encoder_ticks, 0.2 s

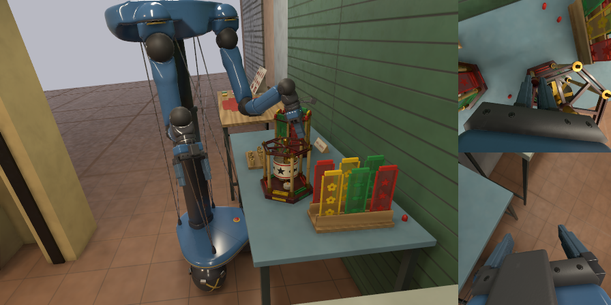R joints 31 -6 129 0 -92 -24, 423 -427 1008, 45 -27 -85, -18 -96 22, 94. L joints -17 17 105 -9 -106 -153, 557 109 1005, 30 7 -95, 24 -97 0, 16. Torso joints 756. Base. Camera 1017 -905 1447, -60 68 -42, 77 63 -9
2406,1984,3514,2047,1004,1772,94,1858,2236,3242,1942,846,303,16,756,0,0,2048

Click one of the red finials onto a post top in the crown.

2403,1987,3511,2045,1003,1774,94,1860,2232,3225,1944,862,304,0,755,0,0,2048
